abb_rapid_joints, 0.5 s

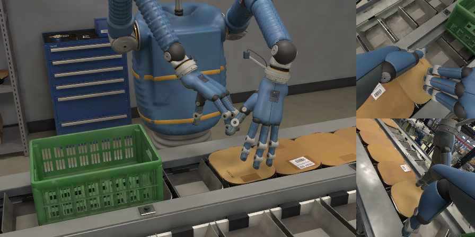R joints 147 6 20 119 -16 9 -11, 637 -63 187, 8 5 -100, 81 58 9, 150, tips 26 -13 198, 37 162 200, 7 163 200, -22 164 194. L joints 123 -13 2 55 23 -65 -7, 746 18 201, -60 -13 -79, -78 29 55, 63, tips 113 -139 138, 57 -217 167, 10 -239 170, -37 -225 162. Torso joints 338. Camera 2084 -662 876, -88 27 -39, 31 95 -3
T_ROB_R: MoveAbsJ [146.8,5.9,19.6,118.9,-16.0,8.8,-10.7], vmax, fine, tool0;
T_ROB_R: g_MoveTo 149.7;
T_ROB_R: Set_thumb [26.3,-12.8,197.6];
T_ROB_R: Set_index [37.0,162.5,199.8];
T_ROB_R: Set_middle [7.0,163.2,199.5];
T_ROB_R: Set_ring [-22.0,163.6,193.7];
T_ROB_L: MoveAbsJ [122.6,-12.6,2.0,55.4,23.1,-64.8,-6.8], vmax, fine, tool0;
T_ROB_L: g_MoveTo 62.7;
T_ROB_L: Set_thumb [113.0,-139.5,137.9];
T_ROB_L: Set_index [56.6,-217.3,167.0];
T_ROB_L: Set_middle [9.8,-238.8,169.6];
T_ROB_L: Set_ring [-37.5,-224.7,162.0];
Set_torso [338.3];

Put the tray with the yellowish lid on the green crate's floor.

T_ROB_R: MoveAbsJ [135.5,0.3,25.8,110.9,-18.7,13.1,-12.9], vmax, fine, tool0;
T_ROB_R: g_MoveTo 150.1;
T_ROB_R: Set_thumb [26.4,-13.1,197.5];
T_ROB_R: Set_index [37.1,162.7,199.7];
T_ROB_R: Set_middle [6.9,162.4,199.6];
T_ROB_R: Set_ring [-22.1,163.4,193.7];
T_ROB_L: MoveAbsJ [119.0,-13.3,2.0,50.3,23.1,-66.2,-5.5], vmax, fine, tool0;
T_ROB_L: g_MoveTo 63.0;
T_ROB_L: Set_thumb [112.8,-139.9,138.0];
T_ROB_L: Set_index [56.9,-221.7,161.6];
T_ROB_L: Set_ring [-37.4,-224.8,161.9];
